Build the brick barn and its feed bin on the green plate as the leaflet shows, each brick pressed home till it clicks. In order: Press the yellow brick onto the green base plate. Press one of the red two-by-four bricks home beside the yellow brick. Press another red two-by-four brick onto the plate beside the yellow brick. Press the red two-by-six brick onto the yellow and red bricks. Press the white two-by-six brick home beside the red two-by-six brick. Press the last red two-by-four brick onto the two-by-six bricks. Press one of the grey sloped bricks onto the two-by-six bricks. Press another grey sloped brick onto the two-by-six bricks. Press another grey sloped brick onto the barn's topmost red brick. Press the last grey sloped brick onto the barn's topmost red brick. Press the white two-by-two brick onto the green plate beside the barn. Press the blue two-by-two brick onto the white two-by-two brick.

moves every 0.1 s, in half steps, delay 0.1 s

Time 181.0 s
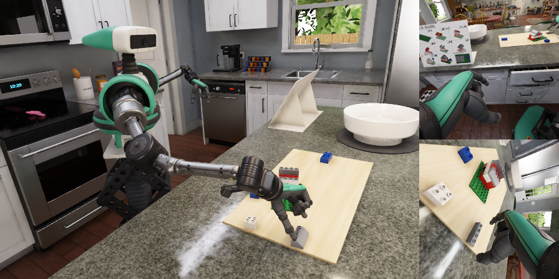C521 R551620407543587475550500587054t515500624i515594625m507543574r490540566l478539560e451579441 L481595648487587452404500527051t515498624i515408625m506457574r490460566l479461560e387583678

R504536504500498500500
R501532501
R500520500
R499510499
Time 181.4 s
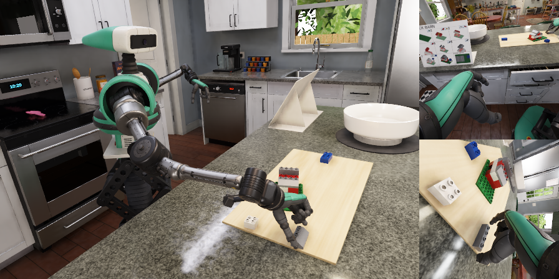C521 R552628408544587476548500587054t515500624i515594625m507543574r490540566l478539560e453582443 L481595648487587452404500527051t515498624i515408625m506457574r490460566l479461560e387583678

hold
R500500500
hold
Rt500504500i500497500
Rt500506500i500495500
Rt500506500i500495500
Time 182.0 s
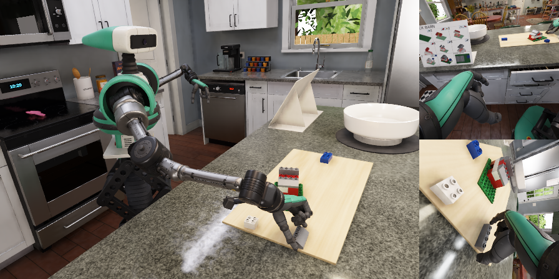C521 R552628408544587476548500587054t515500624i515594625m507543574r490540566l478539560e453582443 L481595648487587452404500527051t515498624i515408625m506457574r490460566l479461560e387583678

Rt500506500i500495500
Rt500506500i500494500
Rt500505500i500495500
Rt500505500i500495500
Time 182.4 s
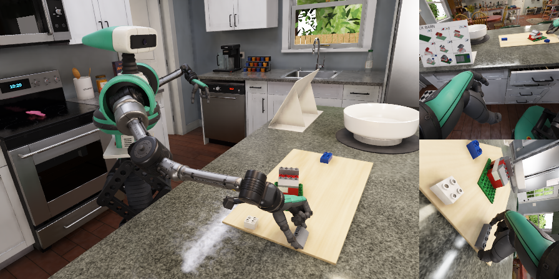C521 R552628408544587476548500587042t515508624i515587625m507543574r490540566l478539560e453582443 L481595648487587452404500527051t515498624i515408625m506457574r490460566l479461560e387583678

Rt500508500i501492500
Rt501525497i502475497m500500497r500500498l501501498
Rt503541490i504459490r500500497
Rt504545487i505455487m500500497l501501497
Rt504547486i506455486m500500497r500500497
R500496500m500500497r500500497l500500498
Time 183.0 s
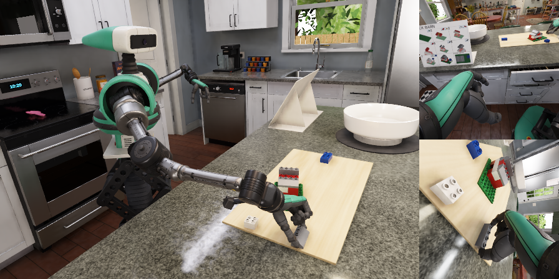C521 R552628408544587476548500587037t515511624i513583625m507543571r490540563l479540557e453582443 L481595648487587452404500527051t515498624i515408625m506457574r490460566l479461560e387583678

R500478503i508454486m500500497l500500498
R501460507500504500500i508454485m500500497r500500497l500500498
R503448521500516500500e460484477
R507446540500528500500t502545485m500500497r500501497l500501498
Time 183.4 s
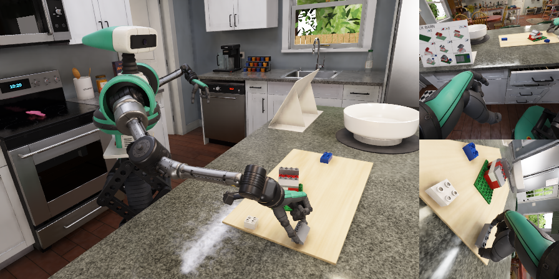C521 R552625409544587475549500587036t516512625i513583625m507543568r490540561l479540555e452581442 L481595648487587452404500527051t515498624i515408625m506457574r490460566l479461560e387583678

R509452554500534500500
R509462560500536500500m500500497l500501498
R510468561500536500500t503544486i507452485m500501498r499501498l500501498
R512472560501536499500
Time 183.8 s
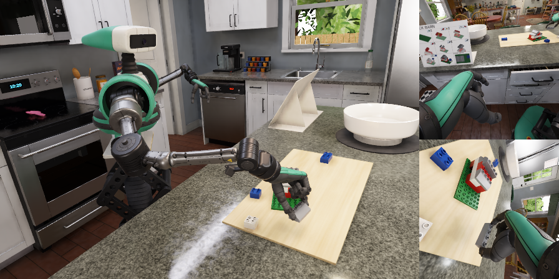C521 R553615418536587465569501573036t515514624i514585625m507544565r490541558l479541553e441576436 L481595648487587452404500527051t515498624i515408625m506457574r490460566l479461560e387583678

R509472557503538497500
R508474555501538499500
R506478554500538500500
R507480551501540499500
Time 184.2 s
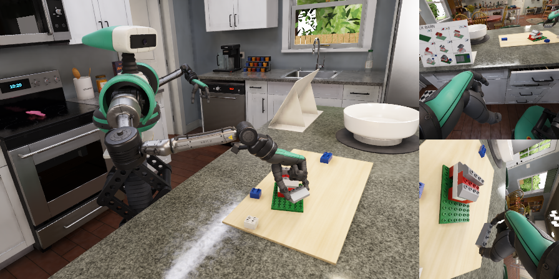C521 R554609430525587457586501551036t515514624i514585625m507544563r490542556l478542551e439569434 L481595648487587452404500527051t515498624i515408625m506457574r490460566l479461560e387583678

R505484550501540499500
R507486551500540500500
R508488553500540500500
R508488553500538500500
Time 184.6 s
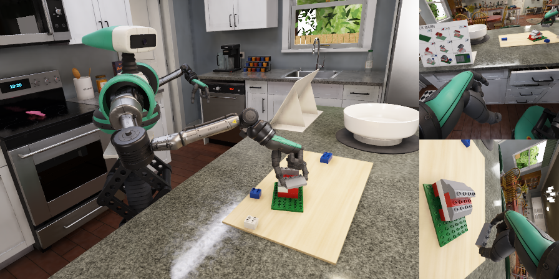C521 R555605440514587452596500529036t515514624i514585625m507544563r490542556l478542551e445573437 L481595649487587452404500527051t515498624i515408625m506457574r490460566l479461560e387583678

R507492551500538500500
R507494551500538500500
R508496550500536500500
R508500547500534500500
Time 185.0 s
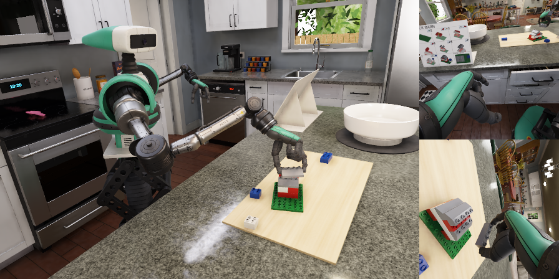C521 R556603452498587450600500497036t515514624i514585625m507544563r490542556l478542551e457582445 L481595648487587452404500527051t515498624i515408625m506457574r490460566l479461560e387583678

R506512538500528500500
R503526527499520501500
R501530513
R500526503
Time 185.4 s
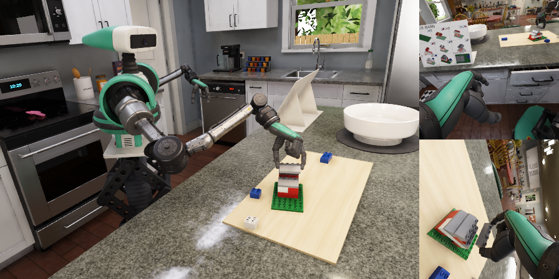C521 R557605461488587452597500476036t515514624i514585625m507544563r490542556l478542551e466587454 L481595649487587452404500527051t515498624i515408625m506457574r490460566l479461560e387583678

R499516499500500500500
hold
hold
hold
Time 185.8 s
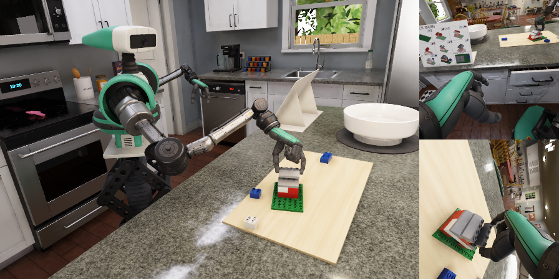C521 R557608461487587451597500475036t515514624i514585625m507544563r490542556l478542551e466588454 L481595648487587452404500527051t515498624i515408625m506457574r490460566l479461560e387583678

Rt502543486m500501499r500501500
hold
hold
R500500506503500500500
R501504513507500502500
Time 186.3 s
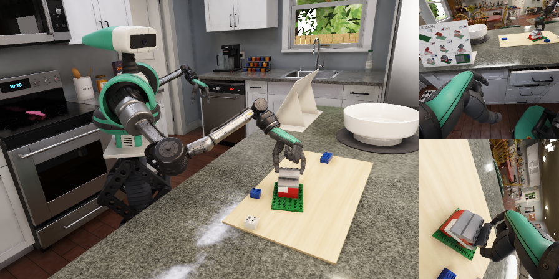C521 R557608461487587451597500475036t513514624i514585625m507545562r490542556l478542551e466588454 L481595648487587452404500527051t515498624i515408625m506457574r490460566l479461560e387583678

R501506516508500500500
R501506510
R500508506
R499508501
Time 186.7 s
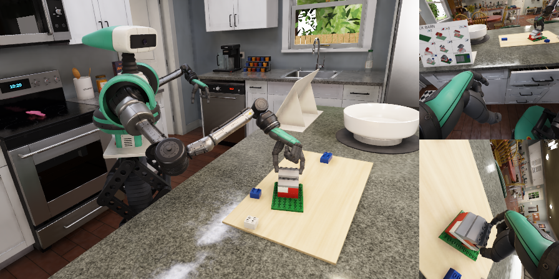C521 R558610464487589455597502475036t513514624i514585625m507545562r490543556l478542551e466589455 L481595649487587452404500527051t515498624i515408625m506457574r490460566l479461560e387583678

R500506497
R502504496
hold
Rt505543486
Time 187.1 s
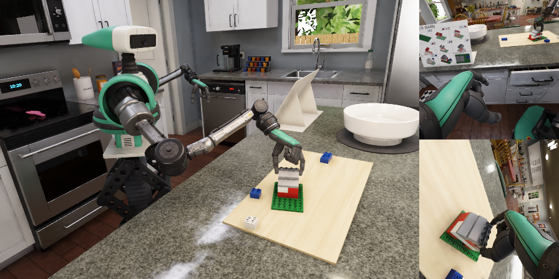C521 R558611464488589455597501475036t513514624i514585625m507545562r490543556l478542551e466589455 L481595649487587452404500527051t515498624i515408625m506457574r490460566l479461560e387583678

hold
hold
R500502500
hold
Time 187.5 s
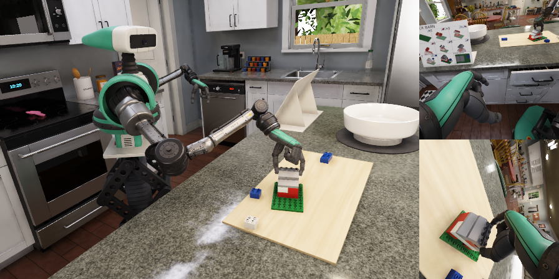C521 R558611464487589455597501475036t514514624i514585625m507545562r490543556l478542551e466589455 L481595649487587452404500527051t515498624i515408625m506457574r490460566l479461560e387583678

hold
R499512499
R499520499497502500500
R499526499
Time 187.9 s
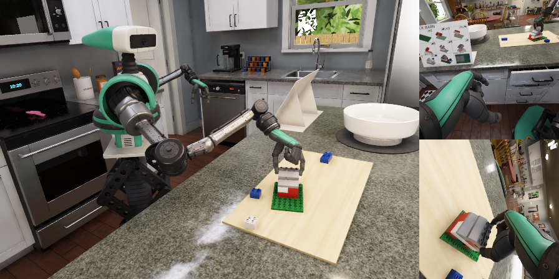C521 R558611464488589455597501475036t514514624i514585625m507545562r490543556l478542551e466589455 L481595649487587452404500527051t515498624i515408625m506457574r490460566l479461560e387583678

R500532497500500506500
R502536496503500509500
R503538497502500511500t507543486i508452486
R500536497501498507500
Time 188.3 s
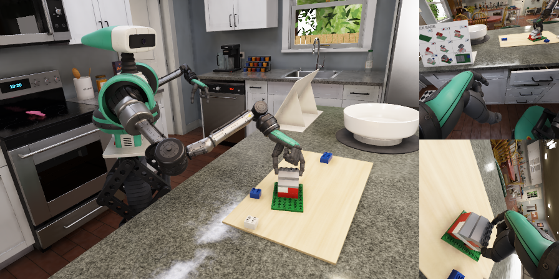C521 R557612464487588454596501474036t511515624i512586624m507545562r490543556l478542551e466590456 L480595649487586452404501527051t515498624i515408625m506457574r490460566l479461560e386582678

R499532496500498500500
R497532491499498493500
R496532487497498491500
R498532489499498496500
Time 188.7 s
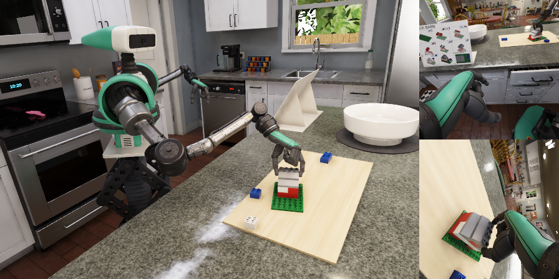C521 R557612464489588454596498473036t510515624i512587624m507545562r490543556l478542551e465591455 L480595649487586452404501527051t515498624i515408625m506457574r490460566l479461560e386583678

R500530489501498501500
R503530489503498509500
R503528492504498513500
R503520494
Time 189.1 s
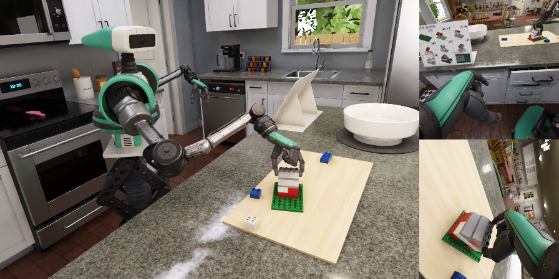C521 R557613464490588453596497474035t510516623i512587624m507545562r490543556l478542551e465591455 L480595649487586451404501527051t515498624i515408625m506457574r490460566l479461560e386583678

R503510494503498503500
R500502494
R502498496
R502498496
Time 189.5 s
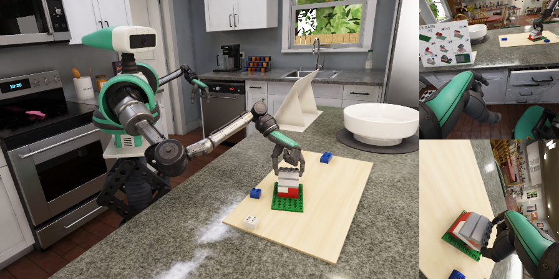C521 R557612464488588455597500474036t512516624i512587624m507545562r490543556l478542551e465590455 L481595649487587452404500527051t515498624i515408625m506457574r490460566l479461560e387583678

hold
hold
hold
Rt502522496i504474498
Rt499500500i500499500
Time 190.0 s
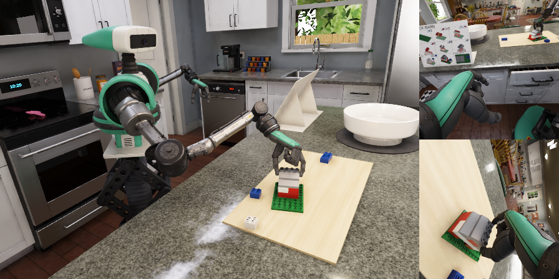C521 R558612464487588455597501474036t514515624i513587624m507545562r490543556l478542551e465590455 L481594648487587452404500527051t515498624i515408625m506457574r490460566l479461560e387583678

Rt500499500i500501500
Rt500499500i500502500
Rt500499500i500502500
Rt500498500i500502500
Rt500490500i500507501m500499504r500500503l501498502
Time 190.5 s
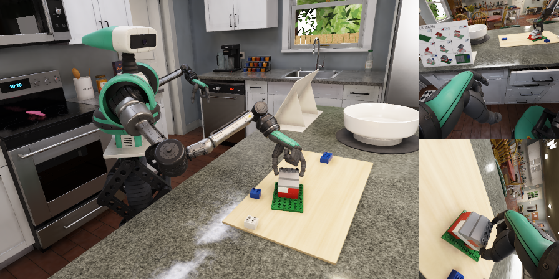C521 R557612464487588455597501474041t513512624i513590624m507545562r490543556l478542551e465590455 L481594649487587452404500527051t515498624i515408625m506457574r490460566l479461560e387583678

Rt501489500i501507501m500499506r500499504l501497503
Ri502503501r500497504l500498505
Rt501497500i502497500m500500506r500498505
Ri501495500m500500506r500499505l500500503
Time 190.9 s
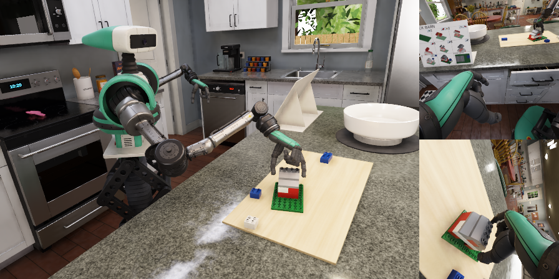C521 R557612464487588455597501474054t514502624i514596625m507544568r490540560l478539555e465590455 L481595649487587452404500527051t515498624i515408625m506457574r490460566l479461560e387583678

Rm500499505r500500504
R500490500l501500502
R500476500r500500502
R500468500l501500502
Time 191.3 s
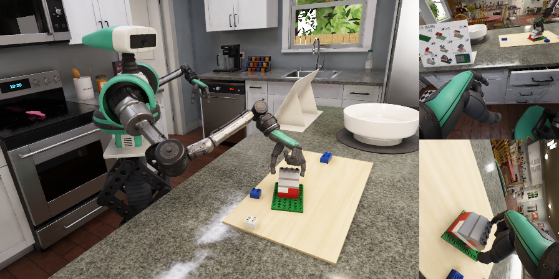C521 R557611464487588455597501474051t515502624i515592625m507543574r490540565l478539558e466590455 L481595648487587452404500527051t515498624i515408625m506457574r490460566l479461560e387583678

R500470500
R500480500l500500501
hold
R500498500
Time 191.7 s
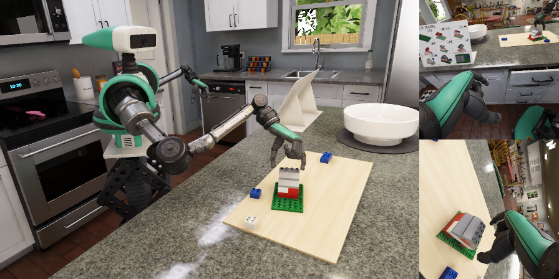C521 R557605464487588455597501474051t515502624i515592625m507543574r490540566l479539559e467588455 L481595649487587452404500527051t515498624i515408625m506457574r490460566l479461560e387583678

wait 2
Le504508499
Le514528492
Le522546485
Le526552481
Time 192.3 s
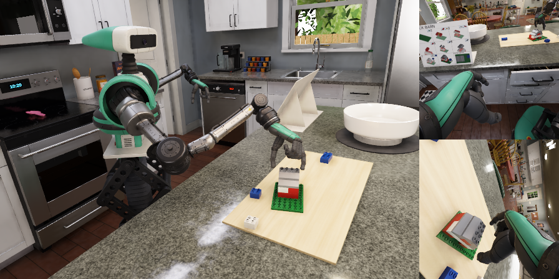C521 R557605464487588455597501474051t515502624i515592625m507543574r490540566l479539560e467588455 L481595648486587452404500527051t515498624i515408625m506457574r490460566l479461560e388585678

Le530552480
Le535552476
Le538552473
L499500501e539548472
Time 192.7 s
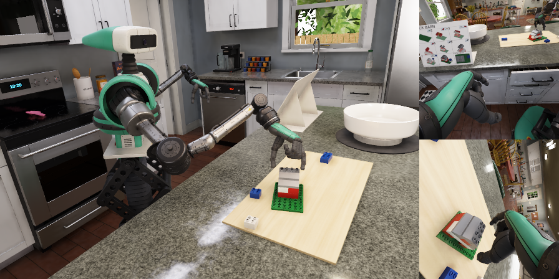C521 R557605464487588455597501474051t515502624i515592625m507543574r490540566l479539560e467588455 L481595648487587452404500527051t515498624i515408625m506457574r490460566l479461560e394597673

Le528532480
hold
hold
hold
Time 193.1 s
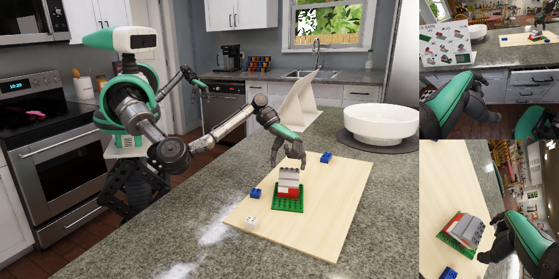C521 R558605464487588455597501474051t515502624i515592625m507543574r490540566l479539560e467588455 L481595649487587452404500527051t515498624i515408625m506457574r490460566l479461560e399604669

R490496490506502497500t500506500i500493500 L506492480
R481492477512504495500t500511500i500487500 L516484458500502500500
R469488461521506494500t500513500i500487500 L524474434
R459488450529508493500t500505500i500494500e444484451 L531468416
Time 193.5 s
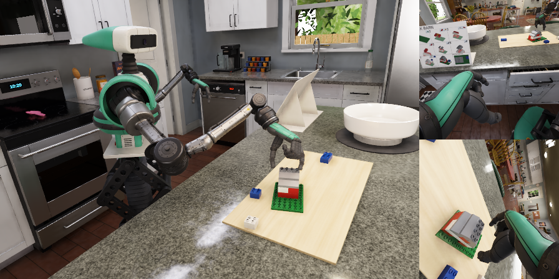C521 R556605462488590458596500473043t515507624i515585625m507543574r490540566l479539560e465588453 L483593645486587452404500528051t515498624i515408625m506457574r490460566l479461560e401602670

R454490444532510490500t500503500i500497500e428482446 L535466405500502500500
R451494444532510487500t500499500i500499500e421486453 L538466402
R453502446533508489500t501507500i501491500m500500499r500500499l500500499 L539468401e561456528
R454508447533508489500t500501500i500499500m500500501r500501500l501500500 L539472401499500499500e571458518
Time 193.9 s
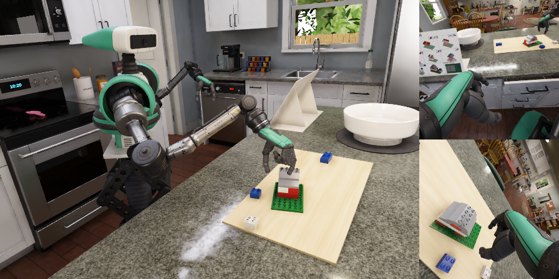C521 R546604451493598480594500467032t515513624i515578625m507543574r490540566l479539560e450585443 L490586625485587453404499530051t515498624i515408625m506457574r490460566l479461560e410595676

R454518444533508486500t501506500i501495500m499500500r500500499 L538476400e583470505
R451522442533508486500t500499500i500504500m500500501r500500501l500500501 L541476400499500499500e597486487
R449532439532510487500r500499500 L541480397499502499500e606502467
R451534439532510487500r499500500 L541482397
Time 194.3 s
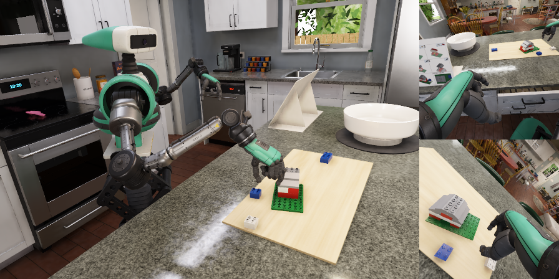C521 R536607440502600505592500461026t515518624i515574625m506543574r490540566l479539559e435593442 L498581604484587453405499530051t515498624i515408625m506457574r490460566l479461560e427588677

R453534443529510487500r500500499 L541488397
R455532449526508487500 L541490397499500499500
R461528457523506490500 L539494401499502499500
R470522468519506491500 L536496407
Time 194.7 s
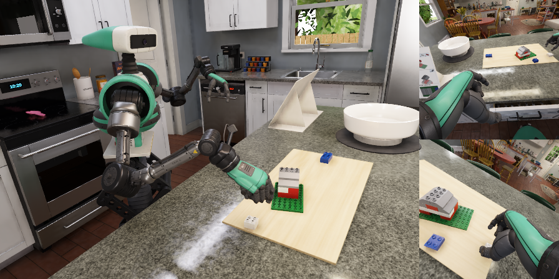C521 R526614428514596526589500455030t515516624i515577625m507543574r490540566l478539560e425604449 L506579583484587453405499531051t515498624i515408625m506457574r490460566l479461560e449589666

R481514477512504495500 L530498420
R488508484507502496500 L525498436
R493504493 L519500455
L511500471500500500500
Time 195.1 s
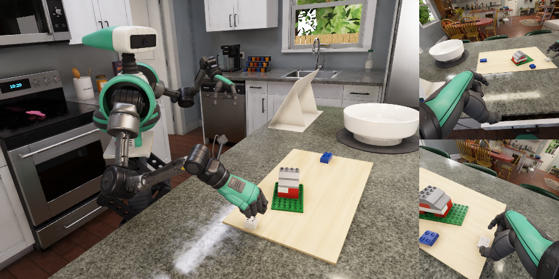C521 R522618423519592535588500452030t515516624i515577625m507543574r490540566l478539560e423607452 L512578567484587454405499532051t515498624i515408625m506457574r490460566l479461560e462588654

hold
L502500496
L500500500
hold
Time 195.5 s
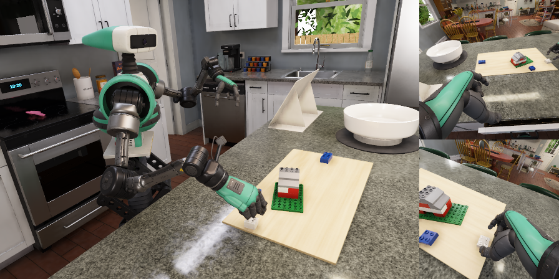C521 R522618423520591536588500452030t515516624i515577625m507543574r490540566l478539560e422607452 L514578561484587454405500532051t515498624i515408625m506457574r490460566l479461560e464588651

hold
R500512503
R501526504
R500536503
R500536500
